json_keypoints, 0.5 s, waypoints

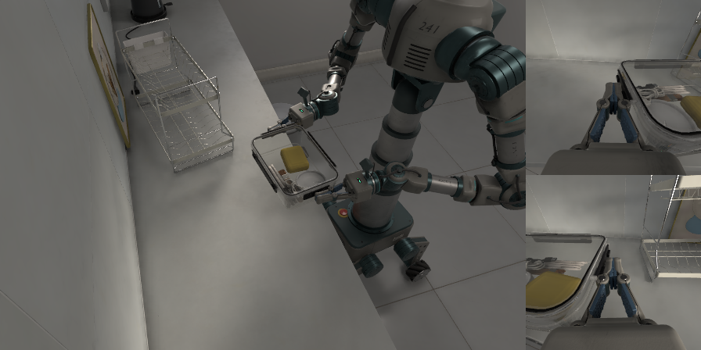R 416 -120 940, 99 13 -8, 13 -99 0, 0. L 416 172 940, 99 -13 -6, -13 -99 1, 0. Base. Camera 833 701 1778, -28 -60 -75, -91 42 0
{"right": {"points": [297.6, -135.6, 949.0, 415.0, -110.2, 940.0, 417.6, -130.1, 940.0]}, "left": {"points": [296.8, 187.7, 946.8, 414.2, 161.9, 939.7, 416.9, 181.8, 939.6]}, "base": [0.0, 0.0, 0.000]}

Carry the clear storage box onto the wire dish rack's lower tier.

{"right": {"points": [296.8, -129.0, 950.2, 413.9, -102.8, 941.3, 416.7, -122.6, 941.4]}, "left": {"points": [296.1, 183.9, 947.4, 413.3, 157.1, 940.6, 416.1, 176.9, 940.4]}, "base": [-3.8, -8.2, 0.004]}
